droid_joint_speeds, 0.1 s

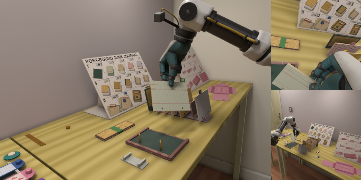R joints 27 -4 93 -12 -100 48, 529 -216 958, -7 35 -93, 66 -69 -31, 0, tips 14 41 124, 23 53 125, 5 54 124, -10 42 56, -22 42 51. Torso joints 425. Base. Camera 437 377 1092, 33 -91 -25, -94 -32 -5

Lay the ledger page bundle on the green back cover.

[0.05, 0.08, -0.13, 0.26, -0.16, 0.70, 1.00, 0.000, 0.000, 0.000, 0.000, 0.000, 0.000, 0.000, 0.000, 0.000, 0.000, 0.000, 0.000, 0.000, 0.000, 0.000, 0.000, 0.000, 0.000, 0.00]
